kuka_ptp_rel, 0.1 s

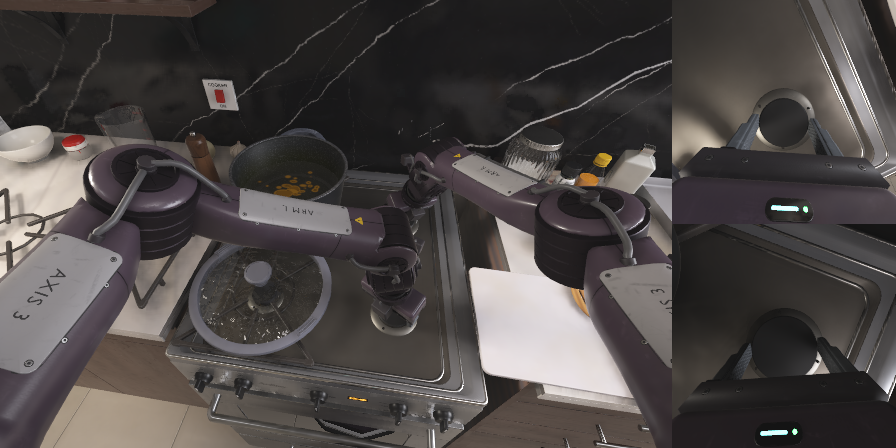R joints 82 13 -109 34 -47 9 101, 748 -166 887, 39 14 -91, 33 -94 0, 94. L joints 92 -3 -114 82 -55 -7 135, 471 -122 886, 20 -18 -96, -66 -75 0, 71. Torso joints 774. Base. Head 0 46. Camera 138 -2 1487, 69 0 -72, 0 -100 0

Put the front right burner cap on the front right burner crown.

R: PTP_REL {A1 -0.04, A2 -0.30, A3 -0.13, A4 -0.48, A5 -0.16, A6 0.29, A7 -0.11}
R: GRIP(106.2)
L: PTP_REL {A1 -0.08, A2 0.11, A3 -0.01, A4 0.28, A5 0.30, A6 -0.44, A7 0.08}
L: GRIP(82.7)
